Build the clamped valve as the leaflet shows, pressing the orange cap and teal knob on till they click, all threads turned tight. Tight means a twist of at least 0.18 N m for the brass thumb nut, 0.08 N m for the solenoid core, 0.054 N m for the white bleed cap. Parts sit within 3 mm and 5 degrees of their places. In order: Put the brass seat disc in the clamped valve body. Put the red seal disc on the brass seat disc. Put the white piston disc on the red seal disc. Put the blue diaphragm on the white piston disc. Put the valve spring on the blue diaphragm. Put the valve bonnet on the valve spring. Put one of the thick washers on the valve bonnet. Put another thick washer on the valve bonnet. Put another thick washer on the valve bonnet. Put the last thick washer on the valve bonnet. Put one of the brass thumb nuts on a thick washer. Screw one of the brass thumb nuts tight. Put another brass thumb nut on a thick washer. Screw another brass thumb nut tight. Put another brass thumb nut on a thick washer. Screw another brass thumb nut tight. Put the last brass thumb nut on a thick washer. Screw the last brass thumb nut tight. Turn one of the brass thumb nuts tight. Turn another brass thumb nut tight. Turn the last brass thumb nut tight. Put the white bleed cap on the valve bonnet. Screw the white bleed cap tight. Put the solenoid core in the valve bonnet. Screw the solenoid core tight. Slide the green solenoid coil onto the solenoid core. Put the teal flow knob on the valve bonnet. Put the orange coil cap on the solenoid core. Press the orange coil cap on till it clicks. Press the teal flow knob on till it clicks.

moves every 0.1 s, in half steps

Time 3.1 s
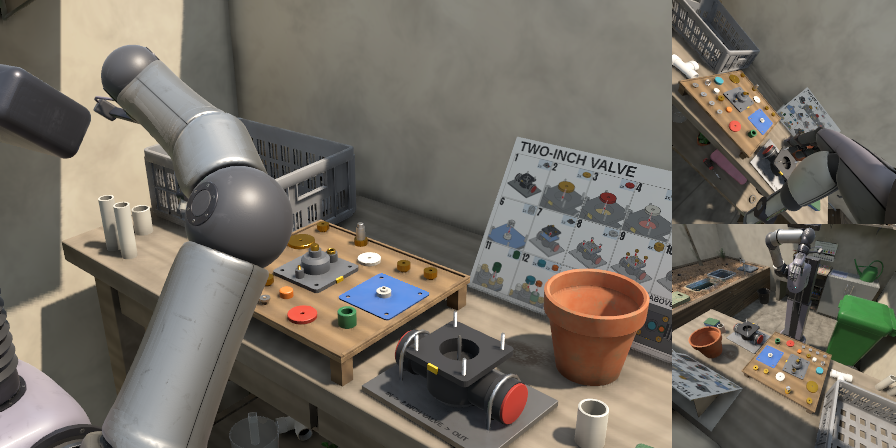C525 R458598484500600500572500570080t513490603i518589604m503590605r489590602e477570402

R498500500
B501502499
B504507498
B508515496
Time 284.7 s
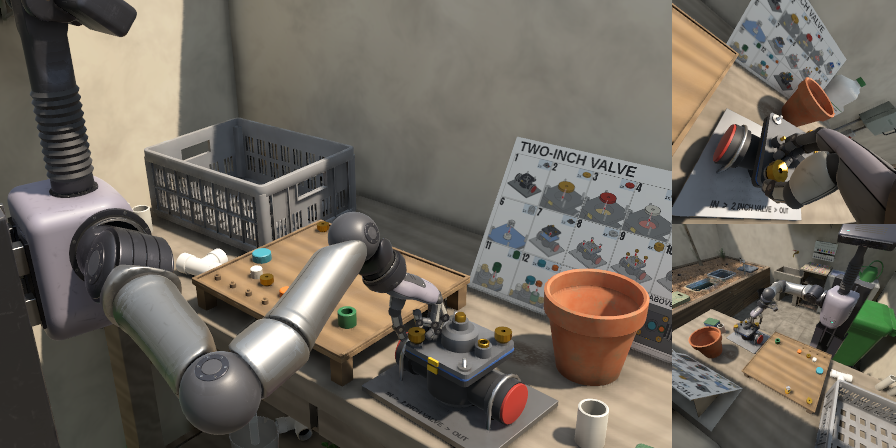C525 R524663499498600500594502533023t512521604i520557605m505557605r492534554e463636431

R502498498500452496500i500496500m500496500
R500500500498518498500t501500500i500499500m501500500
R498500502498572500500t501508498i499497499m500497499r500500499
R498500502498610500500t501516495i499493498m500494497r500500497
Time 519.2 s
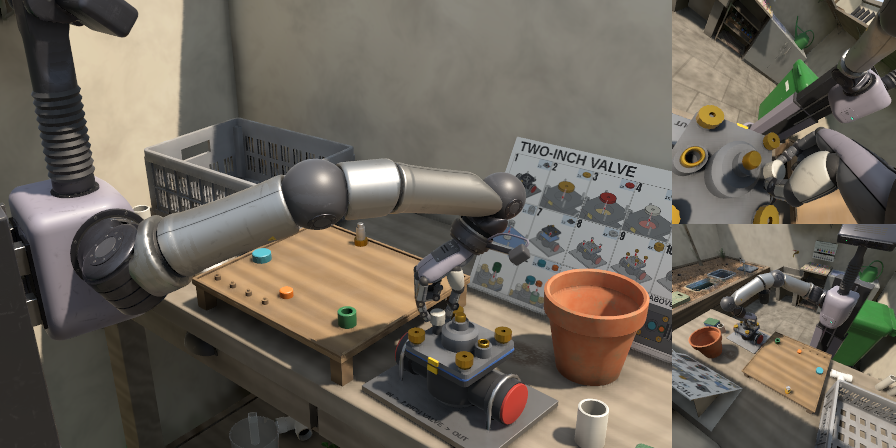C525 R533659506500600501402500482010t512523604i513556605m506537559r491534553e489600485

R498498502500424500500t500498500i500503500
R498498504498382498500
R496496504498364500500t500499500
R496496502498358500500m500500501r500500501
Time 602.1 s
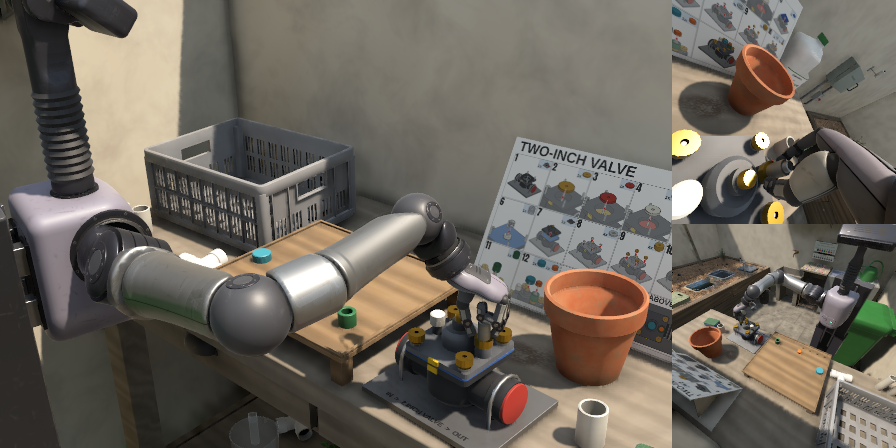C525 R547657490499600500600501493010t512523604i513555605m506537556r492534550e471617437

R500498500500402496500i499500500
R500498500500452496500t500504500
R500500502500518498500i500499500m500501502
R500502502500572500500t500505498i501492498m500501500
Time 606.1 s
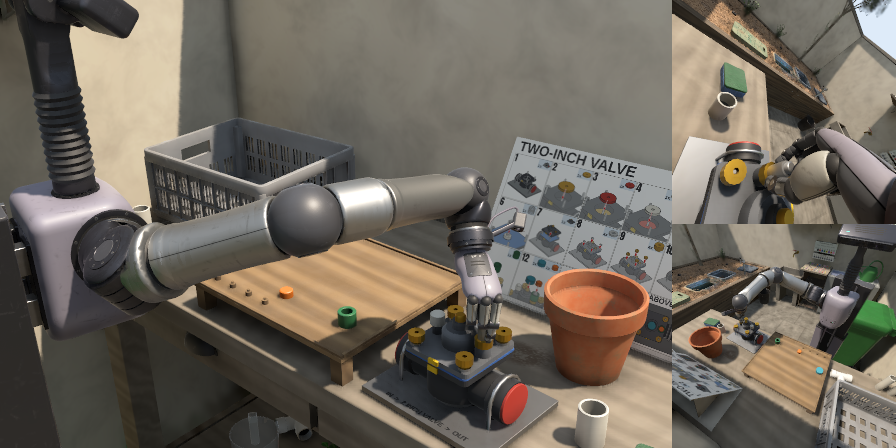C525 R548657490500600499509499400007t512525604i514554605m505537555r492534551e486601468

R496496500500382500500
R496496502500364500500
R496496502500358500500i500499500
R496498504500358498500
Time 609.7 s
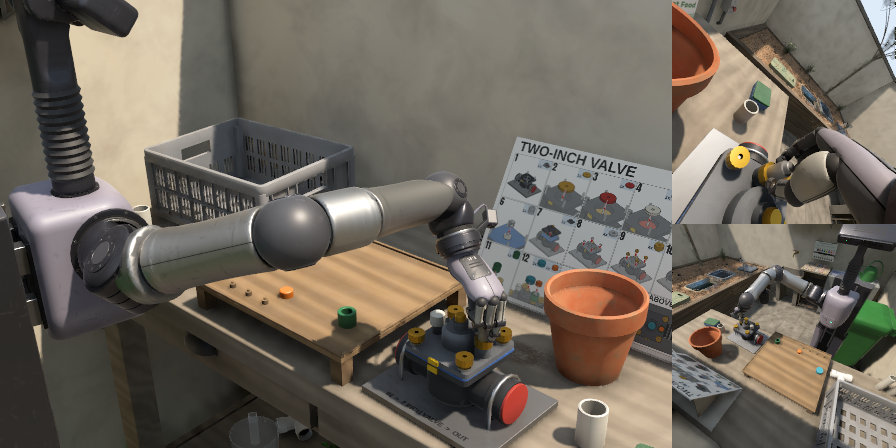C525 R548657490500600500543500410008t510524604i513554605m506536555r492535549e483601460

R496498502500374500500
R496498502500364500500
R496498502500360498500
R496498504500358498500
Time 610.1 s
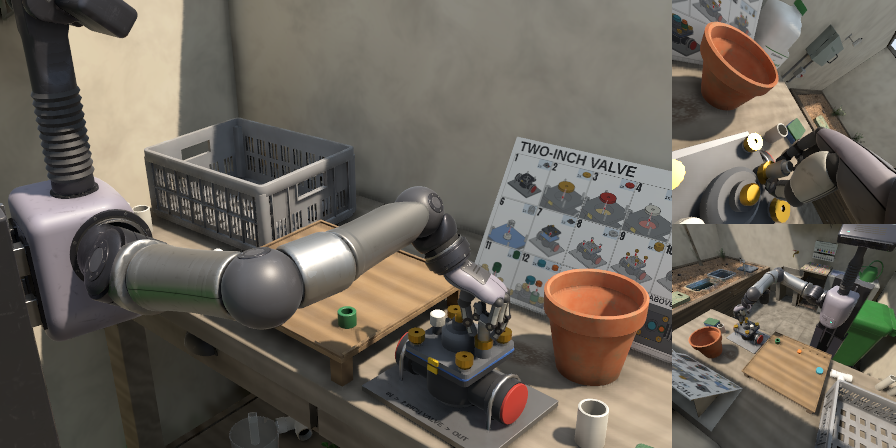C525 R547657490499600500594501466008t510524604i513554605m506536555r492535549e475610443

R498498504500358498500
R498496502498364498500
R500496500498400496500
hold
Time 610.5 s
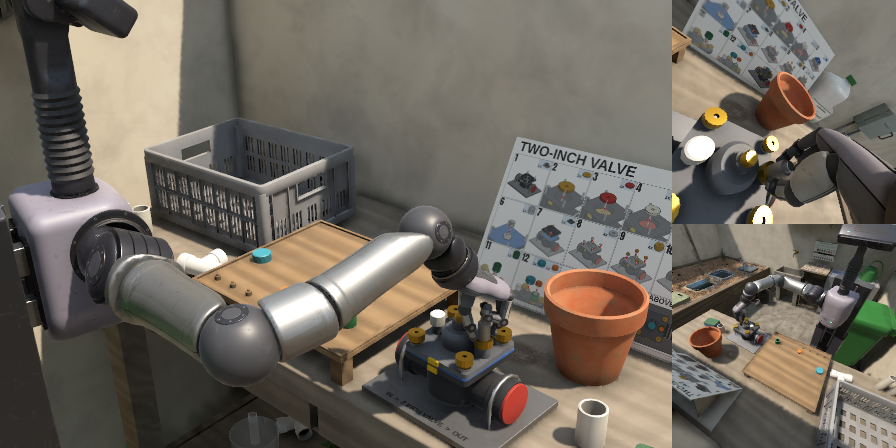C525 R547657490500600500595500531009t510524604i513555605m506536555r492535549e469623435

R498498502500474496500i500498500
R498498502i500499500
hold
hold
hold
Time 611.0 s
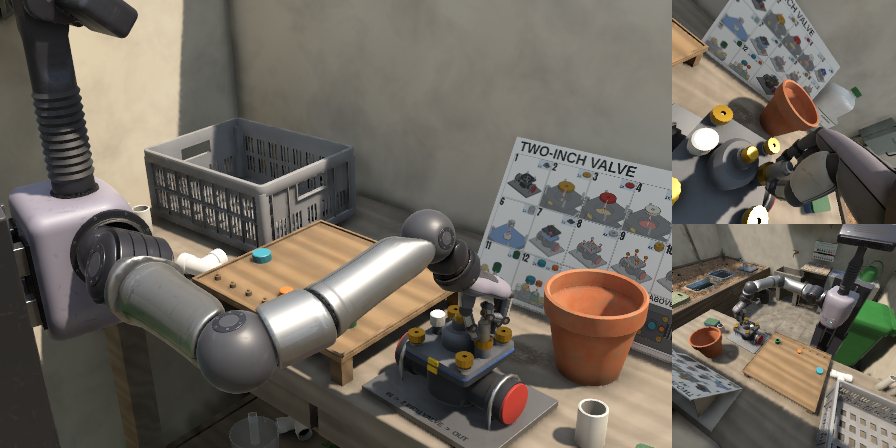C525 R547657490501600500593499537008t510524604i513554605m506536555r492535549e468624434

Ri500499499
R498496502
hold
hold
hold
hold
Ri500499500
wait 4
Rt503504501i500502501m500500508r500499506
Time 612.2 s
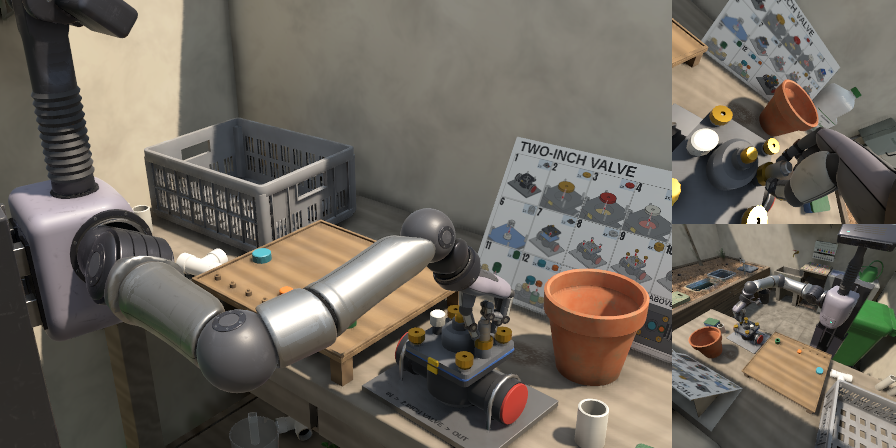C525 R547657490501600500593499537008t510524604i513554605m506536555r492535550e468624434

hold
Rt503504500
Rt502504499i501496499
Rt502513496i502486496m500501499r500500499
R500500502t503523491i504477491m500500497r500500497
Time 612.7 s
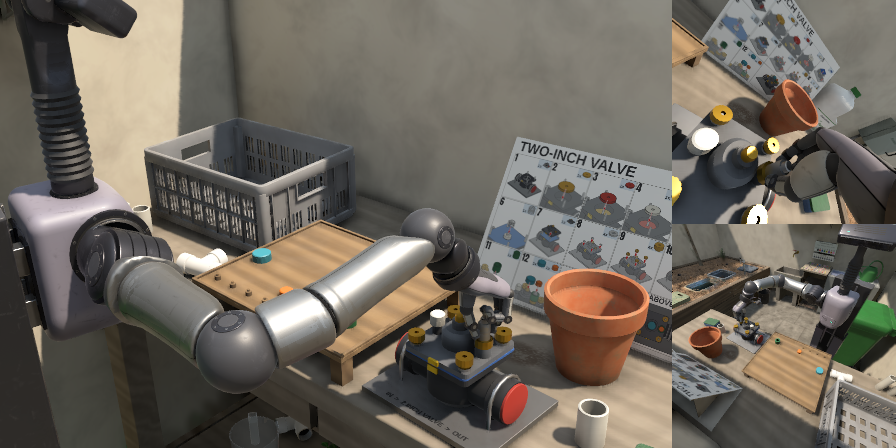C525 R547657490501600500593499537006t512527605i513555605m506536562r492534555e468624434

Rt504529486i505472487
Rt504526488i502477489m500500497
R500498502500506500500t505528486i498476487m500500497r500500498
R502498498500516500500t507528486r500500498
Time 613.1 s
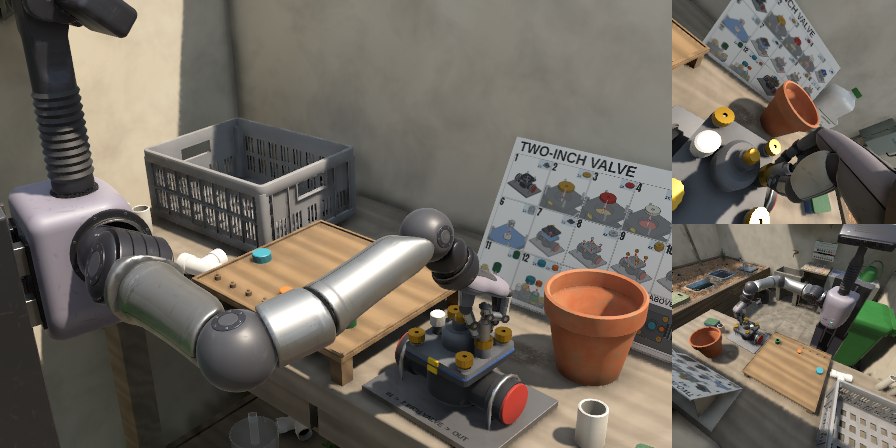C525 R547657491501600500593499537003t509528604i513551604m506537558r492534552e468624434

R502498496500526500500t508529486i504476488m500500497r500500498
R502498498500532500500r500500498
R502498498498534500500
R502498498498536500500t509528486i502476488m500500498r500501498
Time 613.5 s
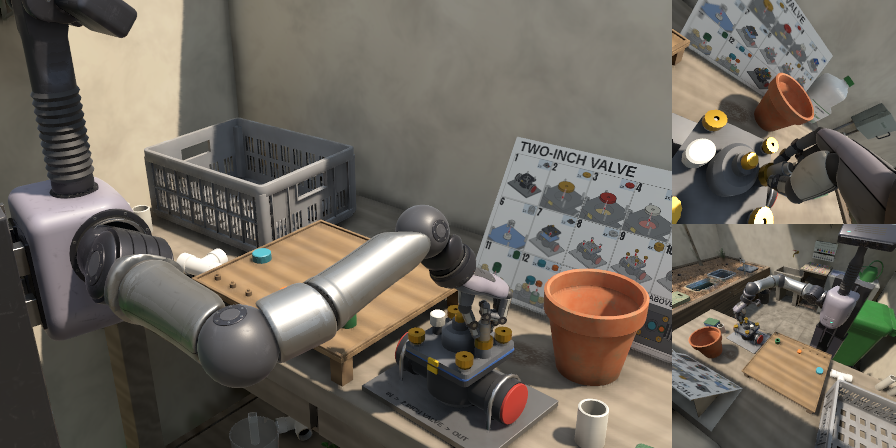C525 R547657491500600500597500524002t509528604i516551605m506537555r492534550e469623435

R500498496500536500500
R500498496500536500500
R500498496500532500500t510528486m500501499r500501499
R500498496500526500500
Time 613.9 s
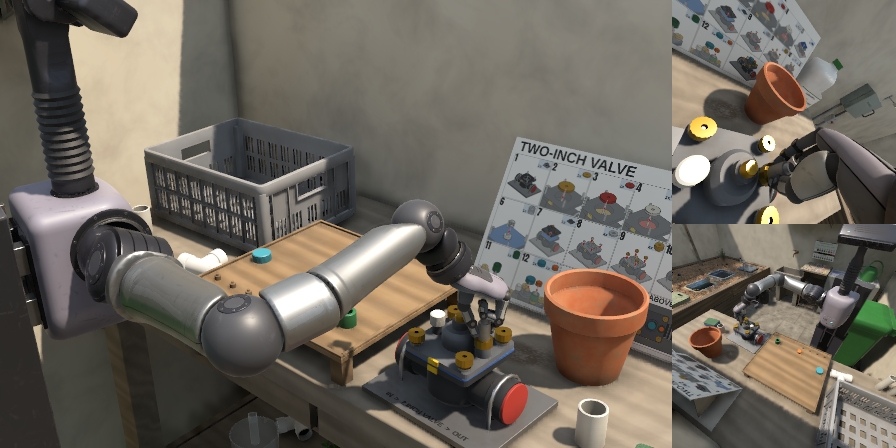C525 R547657491500600500600500506002t509529604i515551605m506537553r492535548e470620436

R500498496500520500500
R500498496500516500500t511528486r499501499
R500498496498514500500
R500498496498512500500
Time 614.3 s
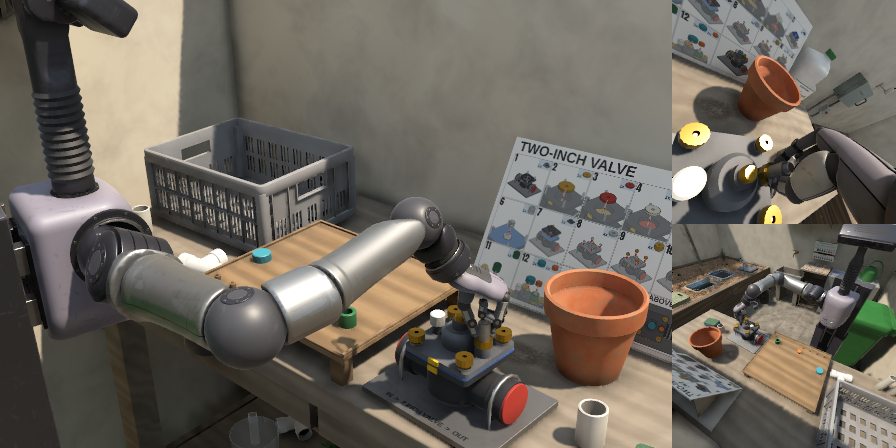C525 R547657491500600500600500497003t509528604i515551605m506537553r491536547e471618437

R500498496498516500500t512529485
R500498496500522500500
R500498496500524500500
Rt513529485
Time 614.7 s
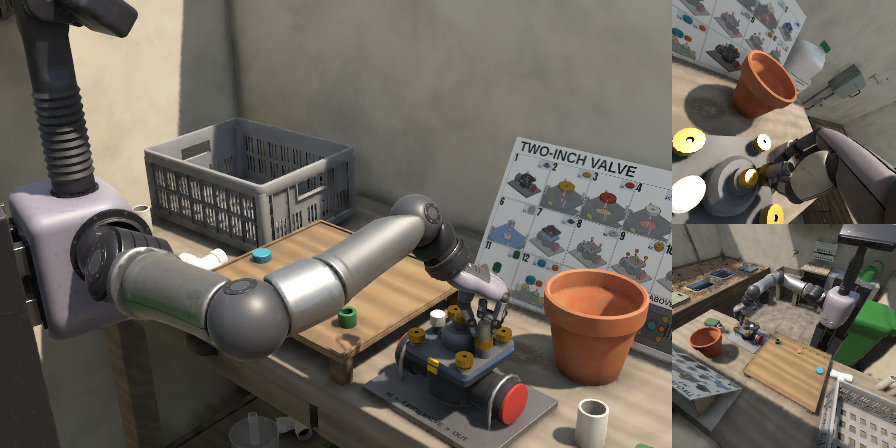C525 R547657491500600500599500488003t509528604i515551605m506538553r491536547e472616438

hold
hold
hold
R498498500500500500500
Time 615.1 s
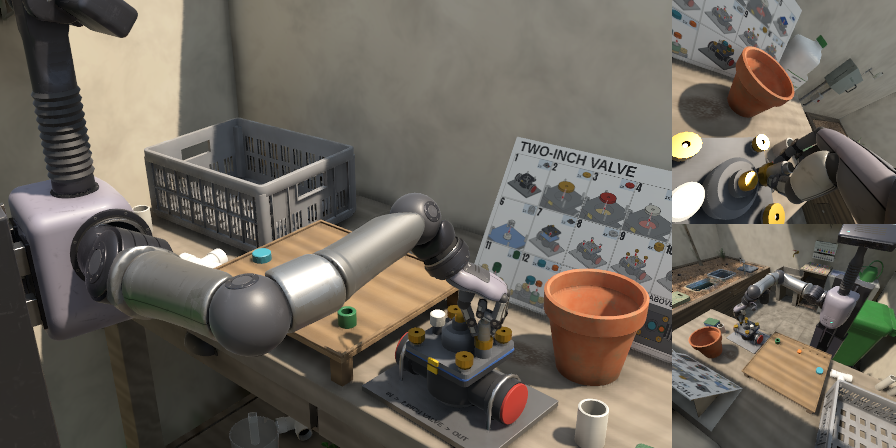C525 R547657491500600500599500484003t510528604i515551605m506538553r491536547e472616438

Rt514529485i503477488
hold
hold
Ri504478490
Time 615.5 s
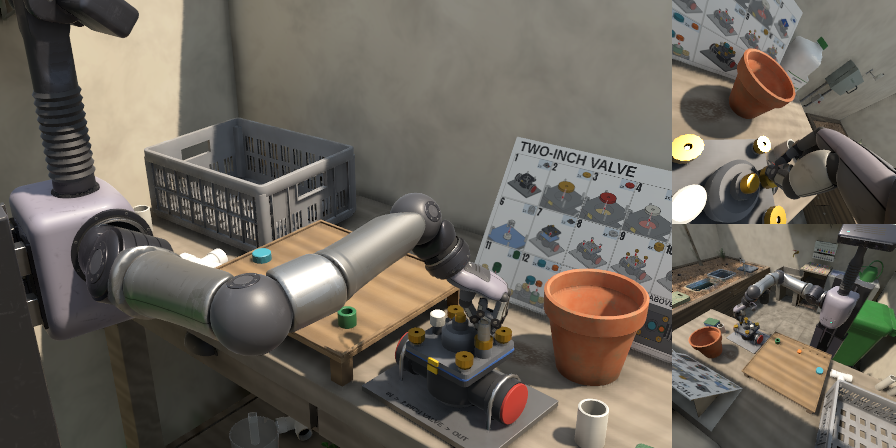C525 R548657492501600500599500485000t522544598i514548603m506537553r491536547e472615438

Rt495511494i504479489
R486488497t492497502i502487494m500500502r501499502
R486480497t490482509i500500501m500500504r501499504
R488474495t490471512i499509503m499499508r501497506
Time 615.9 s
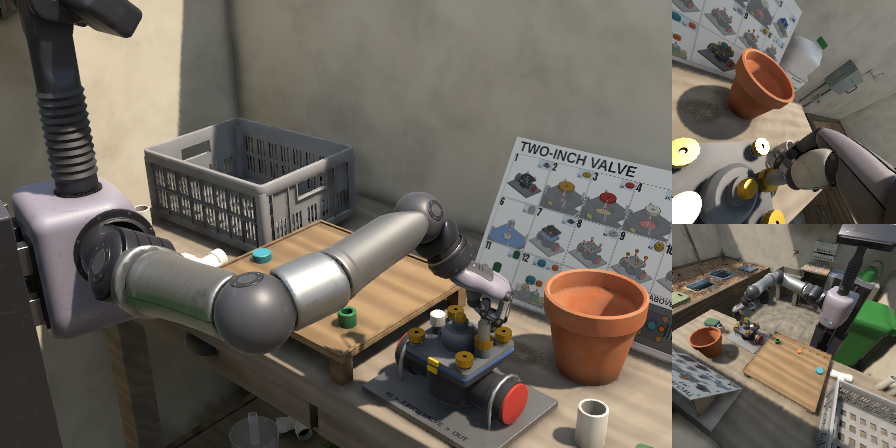C525 R548656492500600500599500484000t523551594i514546603m506537555r492535549e472615439

R490472495t491470511i499510502r500498506
R492474494t490470508i499509501r500499505
R496474496t491476503i499508500m500500502
R500480500t495491500i499504500
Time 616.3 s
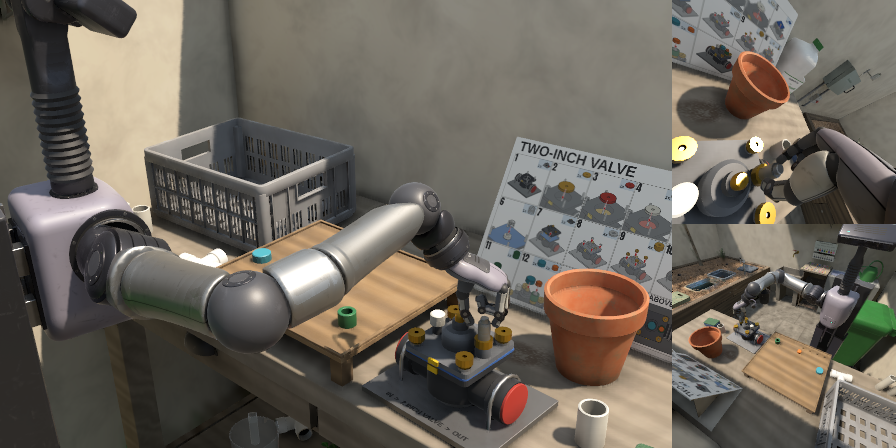C525 R547652490500600500599500484016t513518605i513558605m505536561r492533555e472614438

R500486504t499502500i499500500m500500501
Rt501507499i500498500
hold
hold
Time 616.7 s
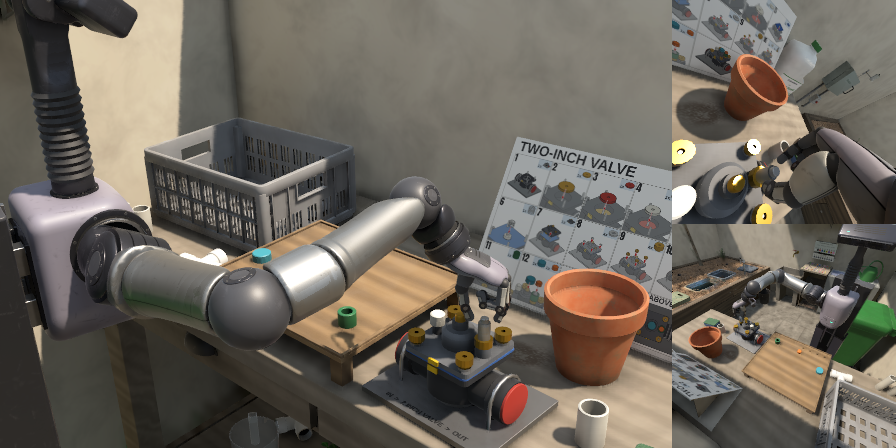C525 R547651491500600500599500484014t512520604i513558605m505536562r492534555e472614439

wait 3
R498500502500494500500t500499500i500499500
R498500500500486500500t501503500i501495499r500500499
R498502500500478500500t500501500i500499500r499500500
R498504500500472500500t500503500i500496499
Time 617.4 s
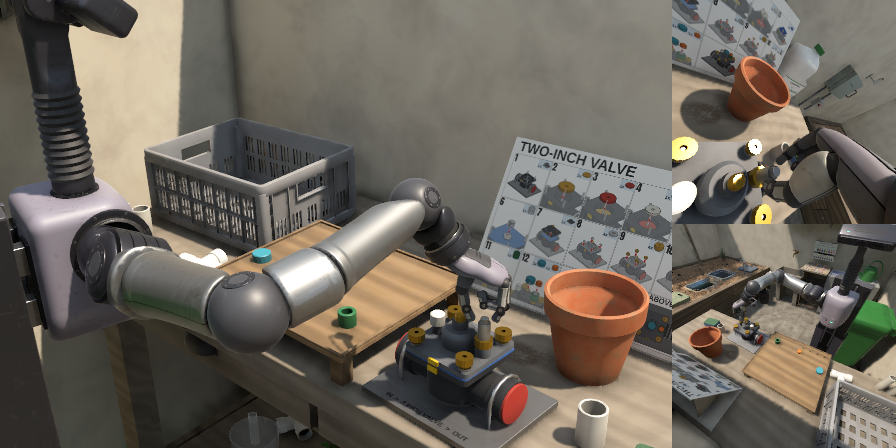C525 R547651491500600500599500490011t513522604i513556605m505536562r492534555e471615438

R498504500500468500500t500499500i499501500r500500501
R500504500500466500500t500499500
R500504500500466500500t500500501
R500504502500468498500t501500500
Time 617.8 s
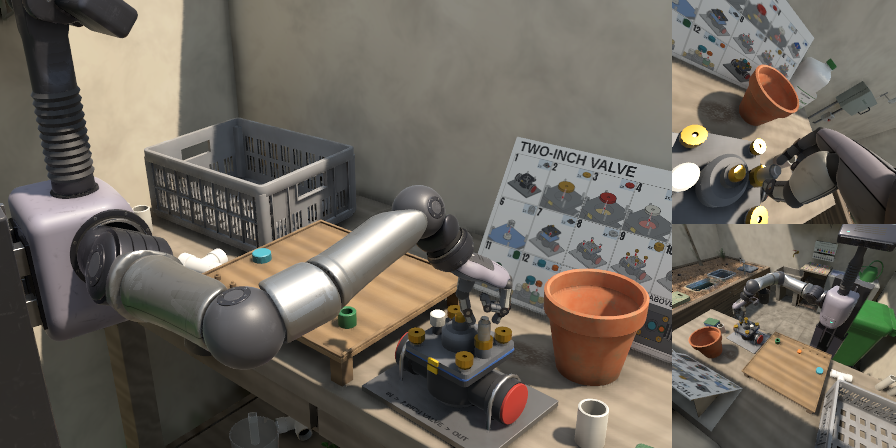C525 R547652490500600500600500507012t512521604i513556605m505536562r492534556e470619436

R498504502500470498500t501505499i501496499m500500499r500500499
R498504502500472498500t500502500i501500500m500500501
R498502500498474500500t499500500i500500501
R500502500500476500500m500500501
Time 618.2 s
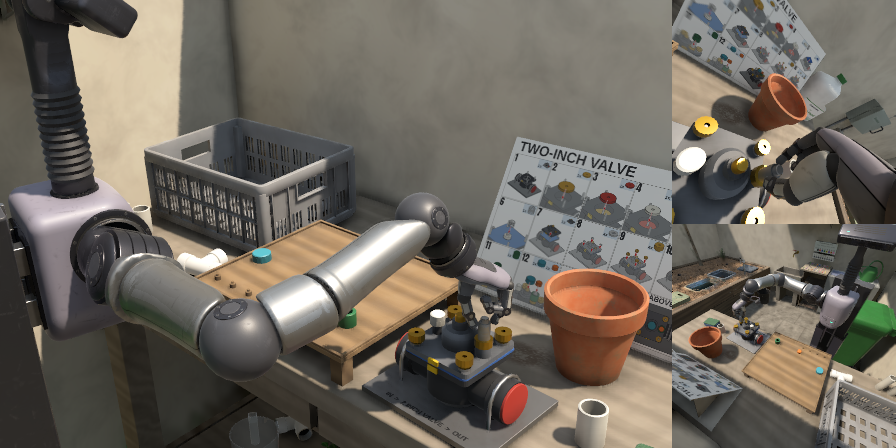C525 R547653490500600500597500523009t513524604i513556605m505536562r492534555e469621435

R500502500500480500500t500499500i499500500
R500502502500482500500r500500501
R498502502500484500500
R498506502500486500500
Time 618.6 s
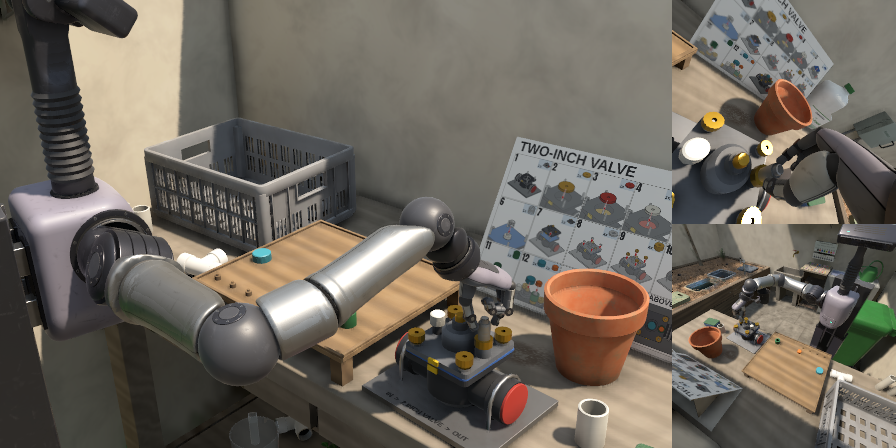C525 R547653490500600500595500532010t512523604i513556605m505536563r492534555e469622434

R498510500500490500500
R498516500
R498516502
R498514502
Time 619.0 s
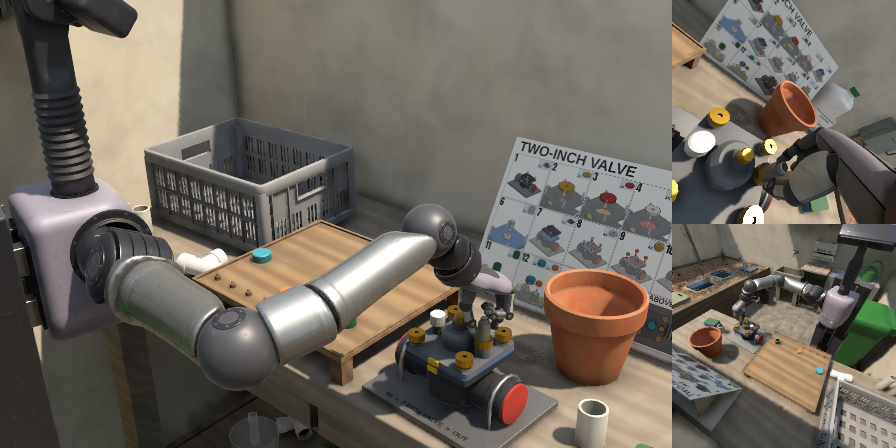C525 R547655490500600500593500537010t513523604i513556605m505536563r492534556e468624434

hold
hold
hold
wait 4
Rt500505500i500496500
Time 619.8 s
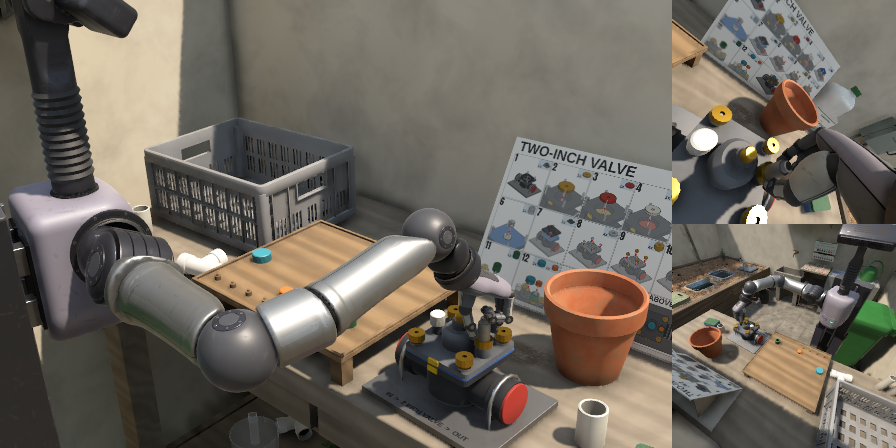C525 R547657490500600500593500537010t513523604i513556605m505536563r492534556e468624434

hold
Ri501495500
Rt500501500i500498500
Rt501511496i502488496m500500498r500500498
Rt502522491i504477490m500500497
Rt504529486i506471485r500500497
Rm500500497
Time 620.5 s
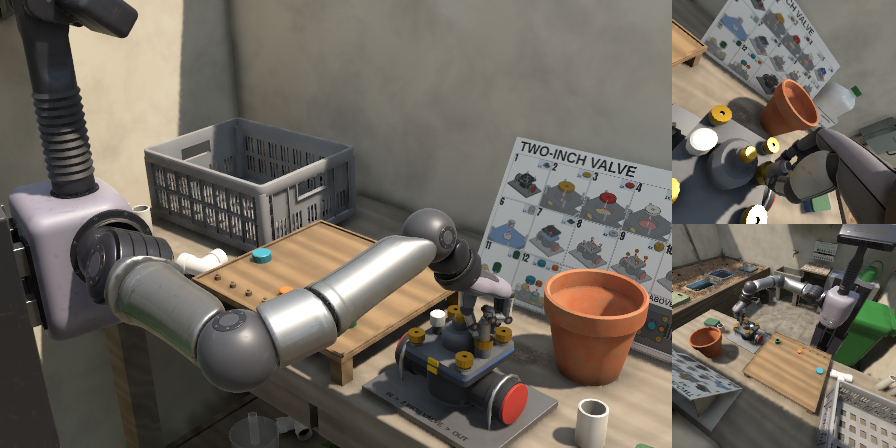C525 R547657490500600500593500537004t513528604i513552605m505536560r492534553e468624434

R498498502500504500500t504528487m500500497r500500498
R500498502500514500500r500500498
R500498504500524500500m500500497r500500498
R498498504498530500500
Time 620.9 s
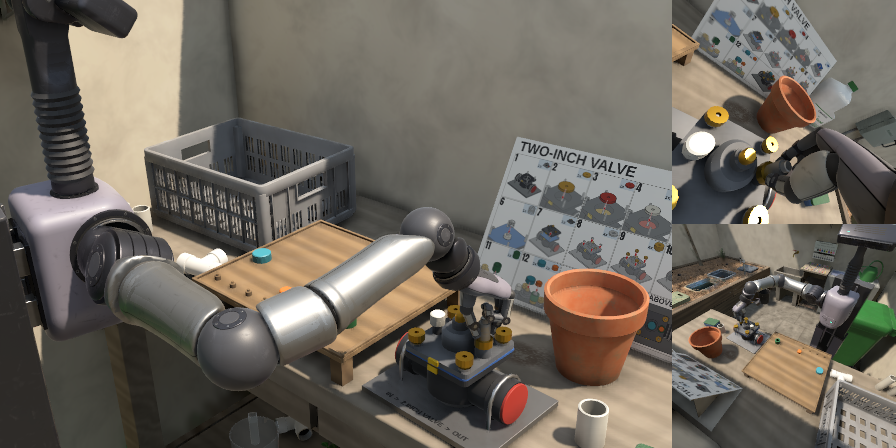C525 R547657490500600500595500530004t512528604i513552605m505537557r492534551e468624434

R498498502500534500500m500500497r500500498
R498498502500534500500
R498498502500534500500
R500498502500534500500t507528487m500501498r500501498
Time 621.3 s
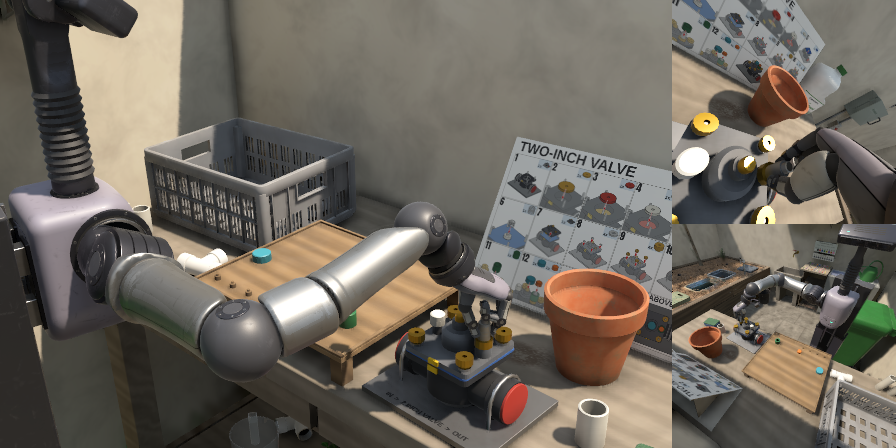C525 R547657490500600500599500512003t510528604i513552605m505537554r492534549e469622435

R500498500500534500500
R498498500500534500500t508526488i505475488
R498498500498534500500t509528486i505473486r500501499e513488513
R498498500498536500500
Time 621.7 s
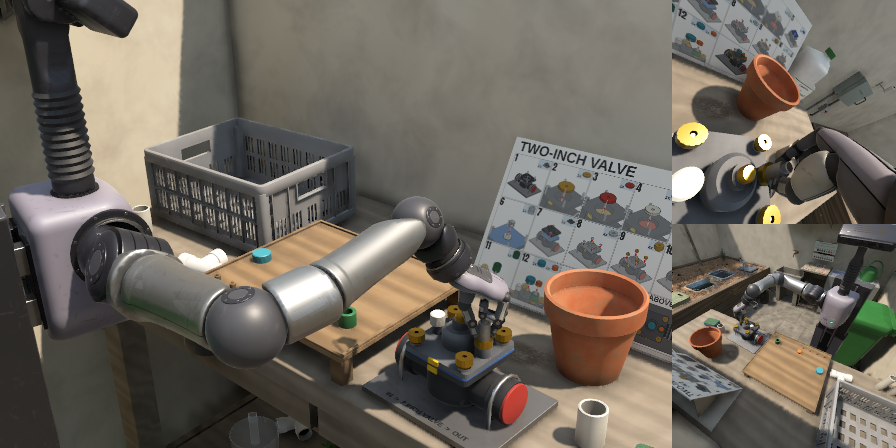C525 R547657490500600500600500494003t508528604i514551605m505538553r492535548e471619437

R498498500500530500500r500501499
R498498500500520500500t511528486
hold
Rt513528487
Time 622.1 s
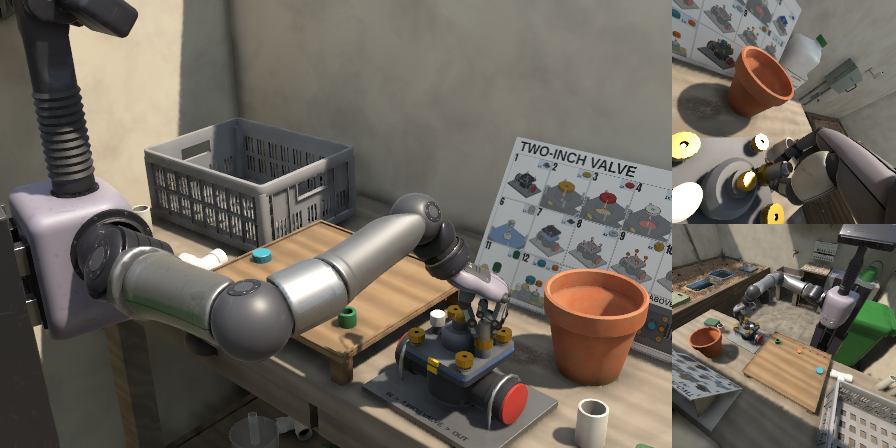C525 R547657491500600500599500484003t507528603i515551605m505538553r492536547e472617438

hold
Rt514528486
hold
Rt508515495i501486495
Rt499500500i500499500
Rt500499500i500501500
Rt500498500i500503500
Rt501498500
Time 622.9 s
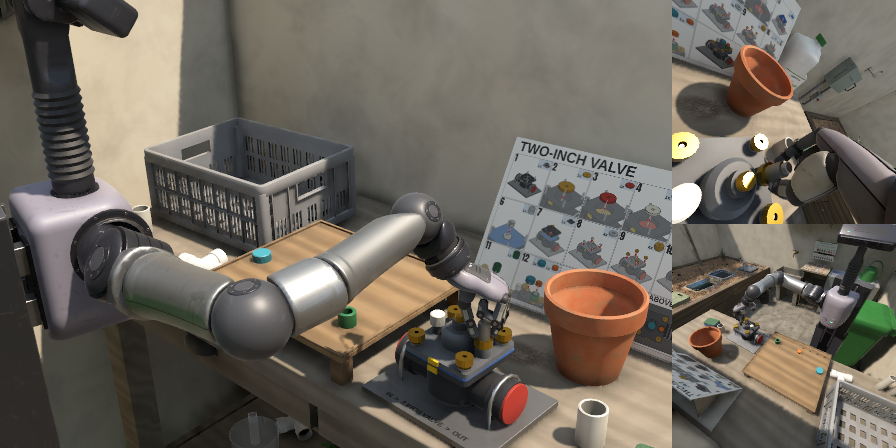C525 R547657490500600500599500483006t506526604i515553605m505538553r492536547e472617438

hold
R498496502500484500500
R498496502500454500500
R498498502500426500500
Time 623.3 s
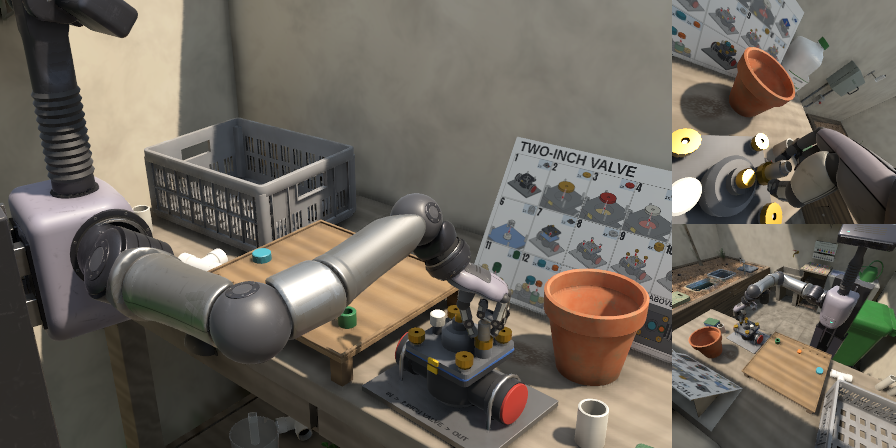C525 R547657490500600500600500490009t507525604i515554605m505538553r492536547e472618437

R498498500500408498500
R500498500500418498500
R500498502500446498500
R500496502500472498500
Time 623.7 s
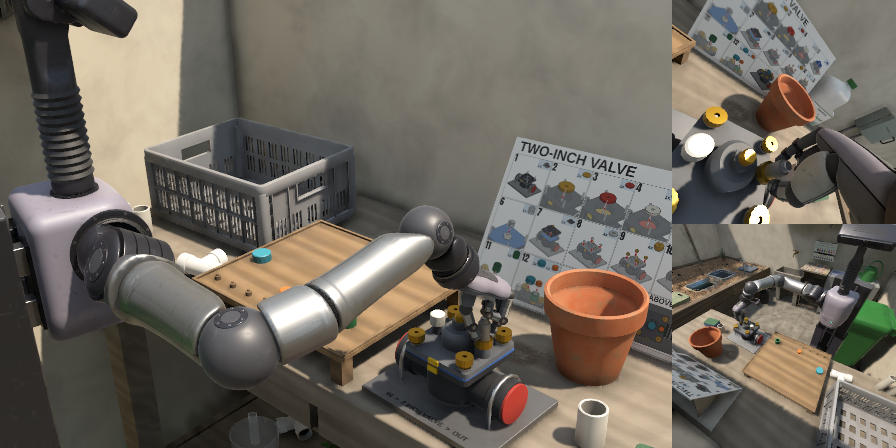C525 R547657490500600500595500532009t507524604i515555605m505538553r492536547e469624434

hold
R498498502t502498500i499500500m500499503r500499503
Rt504498500m500500505r500498505
Rt504499501m500500505r500498505
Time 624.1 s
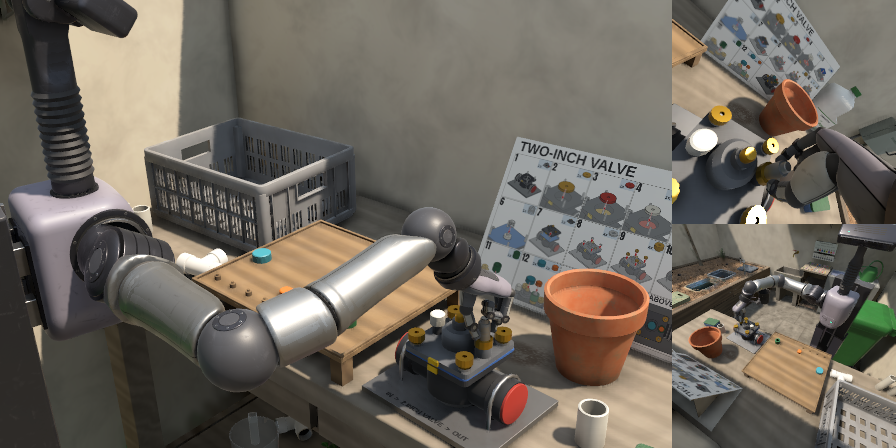C525 R547656490500600500593500537010t509523604i514555605m505537555r492535549e468624434

Rt503500501i499501500m500500505r500499505
Rt502500501m500499504r500500504
Rm500499503
Rt501500500m500500502
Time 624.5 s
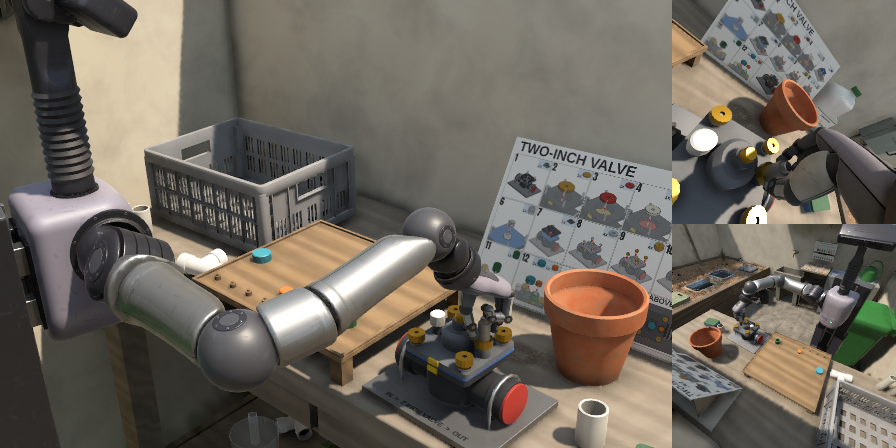C525 R547657490500600500593500537010t512523605i513556605m505536561r492534555e468624434

Rm500500502
hold
Rt501506500i500496500
hold
Rt500505500i500496500
Rt500505499i500495499
Rt502517494i503484494m500500498r500500499
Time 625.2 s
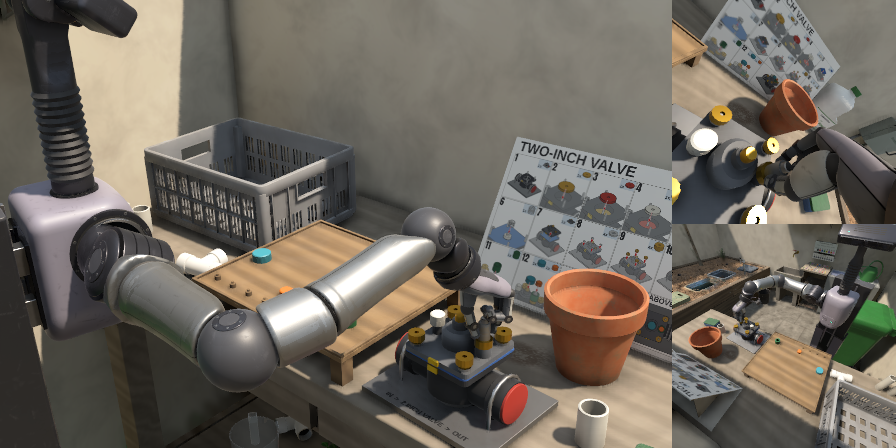C525 R547657490500600500593500537005t512527605i513553605m505536562r492534555e468624434

Rt503527488i505474488m500500497r500500497
R498498502500506500500t504530486i505472486
R498498502500516500500t504530485i505472485m500500497
R500498502500524500500m500500497r500500498
R500498502500530500500r500500498
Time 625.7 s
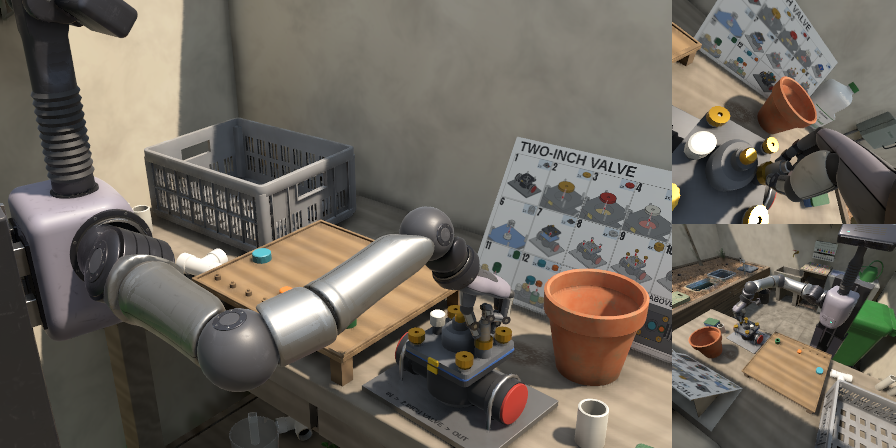C525 R547657490500600500595500531003t511528604i514552605m506536558r492534552e469624434

R500498502500532500500i505472486m500500497r500500498
R500498500500534500500
R498498502500534500500m500500497r500500498
R498498502500534500500
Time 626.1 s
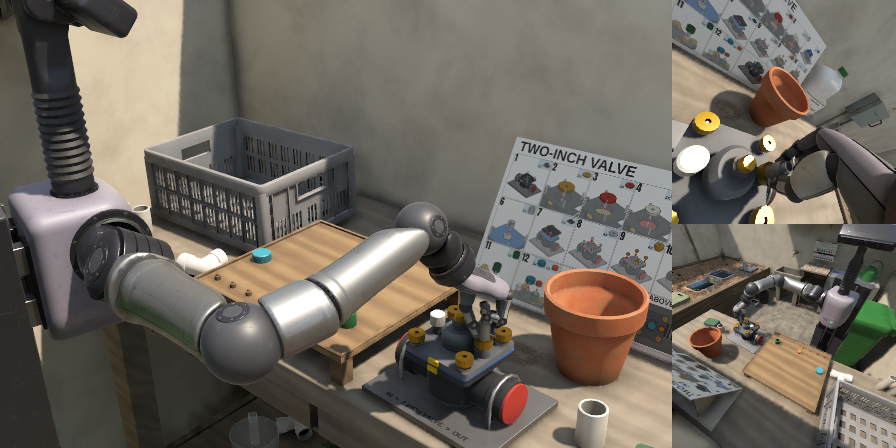C525 R547657490500600500599500514003t510528604i514552605m506536555r492534550e469622435

R498498500500534500500
R498498500500536500500t509529486m500501499r500501499
R498498500500536500500
R498498500500534500500
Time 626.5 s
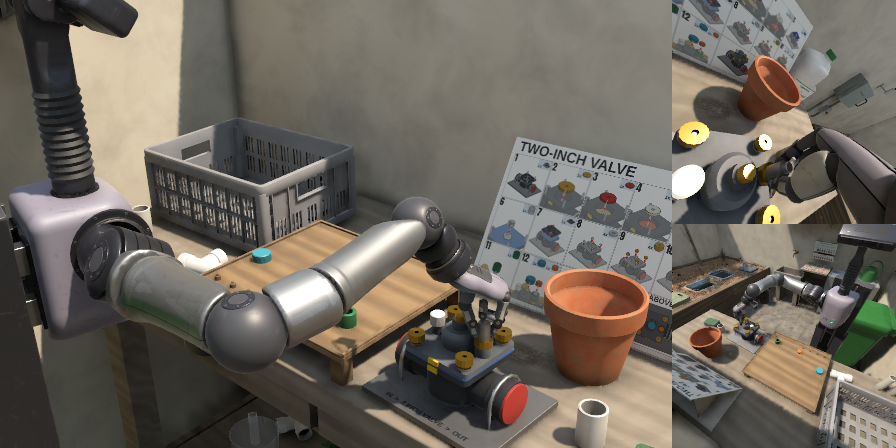C525 R547657491500600500600500496003t508528604i514551605m506537553r492535548e471619437

R498498500500528500500
Rt512530485m500501499r500501499
R498498498498510500500
hold
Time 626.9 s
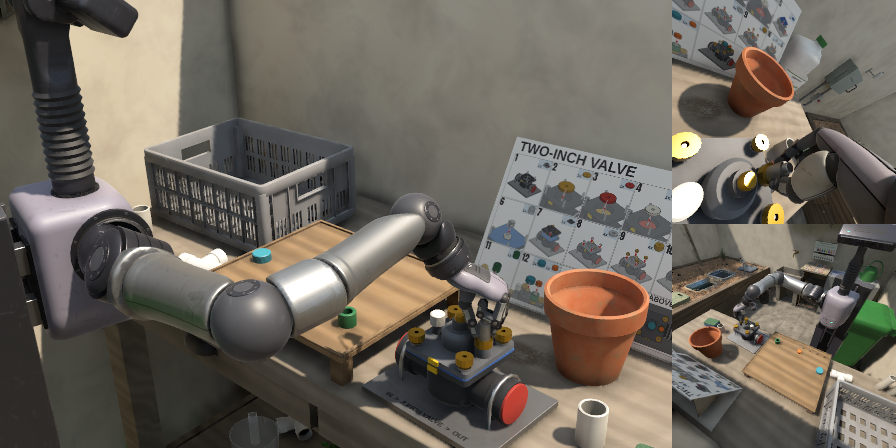C525 R547657491500600500599500484003t507529604i514551605m506538553r492536547e472617438

Rt514530485
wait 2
R498498500500500500500t515530485i504474487
hold
Rt516531485
hold
Rt511520493i502484494
Rt502503499i500497499
